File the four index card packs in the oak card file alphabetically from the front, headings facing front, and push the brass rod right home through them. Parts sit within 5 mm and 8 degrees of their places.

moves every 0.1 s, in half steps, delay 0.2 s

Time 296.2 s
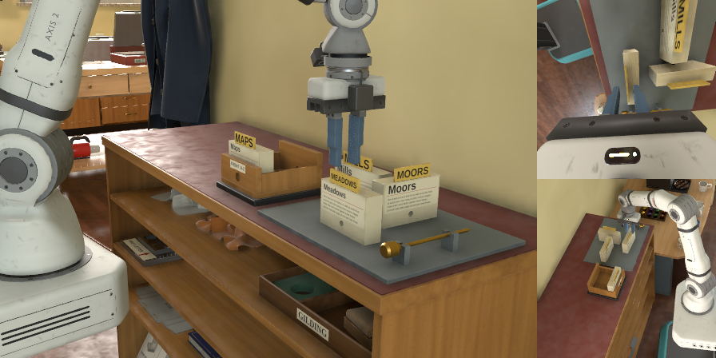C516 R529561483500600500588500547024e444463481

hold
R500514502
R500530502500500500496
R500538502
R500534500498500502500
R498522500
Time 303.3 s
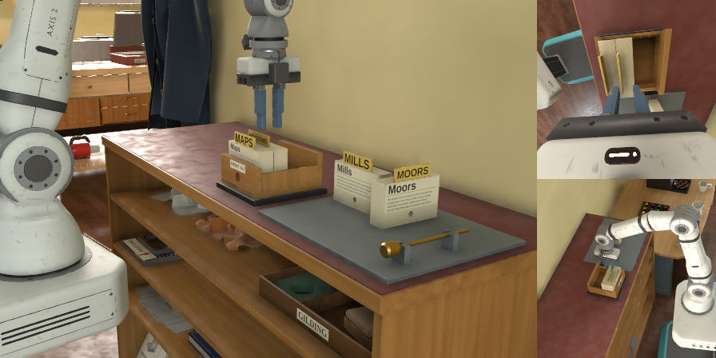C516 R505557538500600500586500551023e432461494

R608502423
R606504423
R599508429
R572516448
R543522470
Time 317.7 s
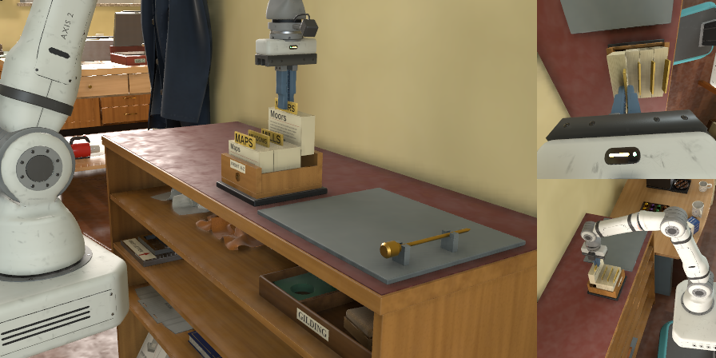C516 R509551553500600500414500449003e437463500

R500528500
R500530500
R500532500
R500530500
R500526500
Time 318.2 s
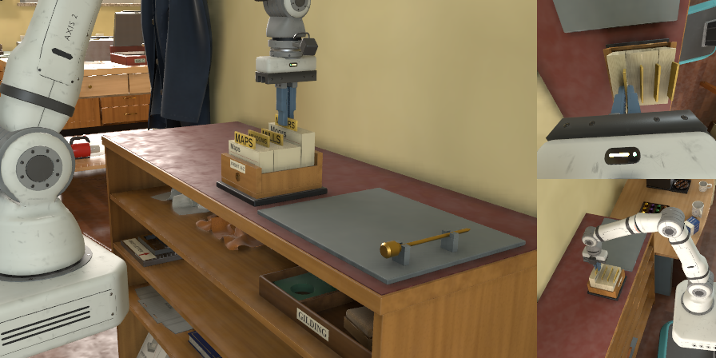C516 R509560553500600500414500449003e439465502

R498520498
R498514498
R500506500
hold
hold
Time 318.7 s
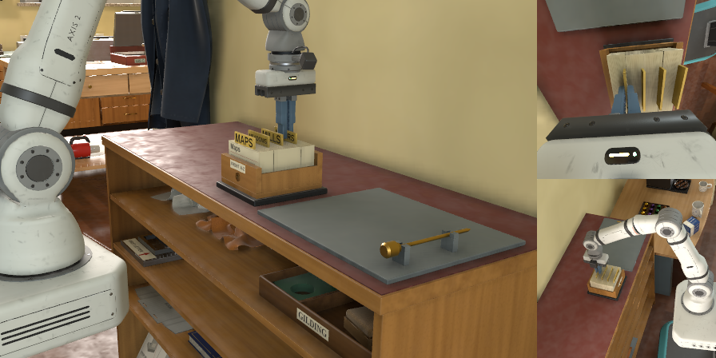C516 R508565553500600499414500449003e441465503

hold
R500504500502500500520
hold
R500502500
hold
hold
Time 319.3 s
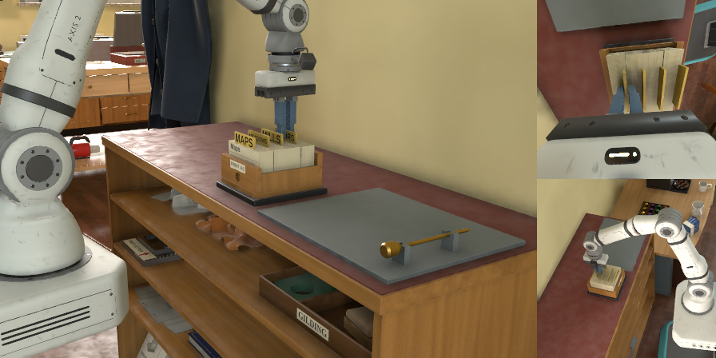C516 R508565553500600499414500449013e441465503

R502496500
R500482500
R500464498
R498454498
R500456500
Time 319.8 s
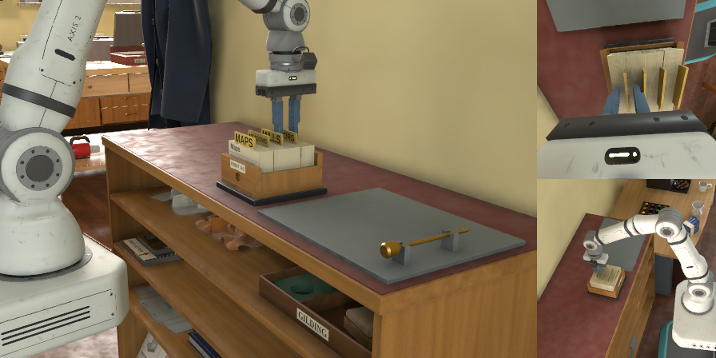C516 R509564553500600500414500449023e440465503

R500472500
hold
R500500500
hold
hold
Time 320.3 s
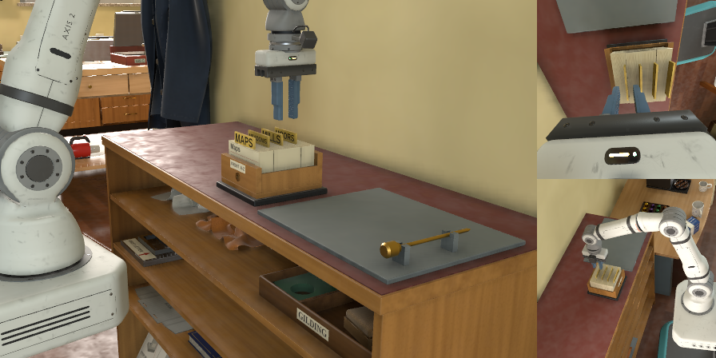C516 R509556553500600500414500449023e438464501

B495500500
B487500500
B478500500
B469500500
B460500500
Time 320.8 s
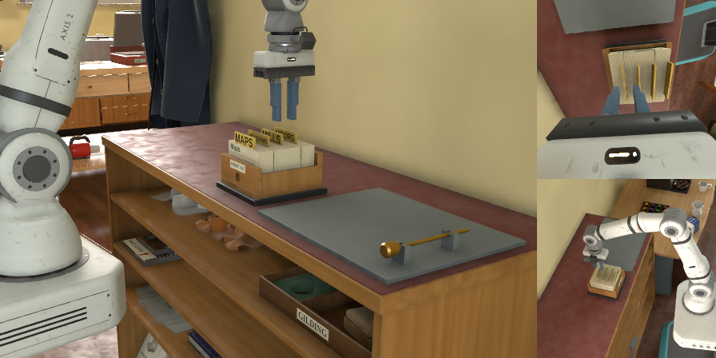C516 R507556552500600500414500449023e436464500

B453500500
B448500500
B444500500
B441500500
B439500500
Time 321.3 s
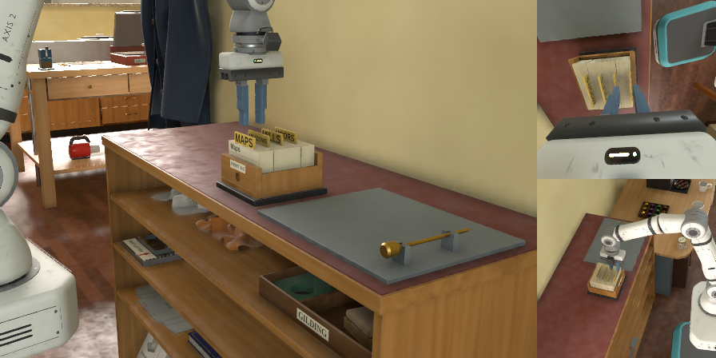C516 R490556538500600500414500449023e420464486

B440500500
B443500500
B447500500
B452500500
B458500500
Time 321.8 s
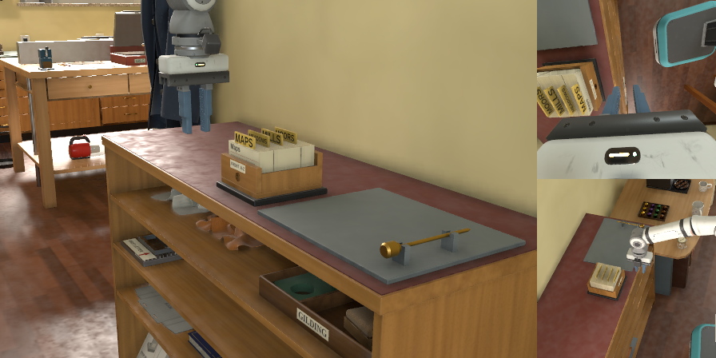C516 R466556518500600500414500449023e396464466

B466500500
B476500500
B485500500
hold
hold
